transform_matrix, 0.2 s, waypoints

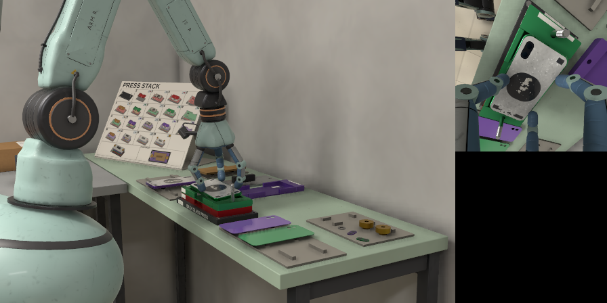R 320 -97 68, 10 -1 -99, 92 -39 10, 77, tips 0 -44 147, 39 26 147, -39 26 147. Base. Camera -693 -953 374, 76 62 -17, 63 -78 -2
matrix: 0.387 0.916 0.103 0.320 0.921 -0.389 -0.006 -0.097 0.034 0.097 -0.995 0.068; gripper: 0.077; thumb: 0.000 -0.044 0.147; index: 0.039 0.026 0.147; middle: -0.039 0.026 0.147
base: 0.000 0.000 0.000

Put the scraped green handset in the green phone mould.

matrix: 0.390 0.915 0.104 0.319 0.920 -0.391 -0.005 -0.099 0.036 0.097 -0.995 0.066; gripper: 0.062; thumb: 0.000 -0.029 0.144; index: 0.036 0.018 0.146; middle: -0.036 0.018 0.146
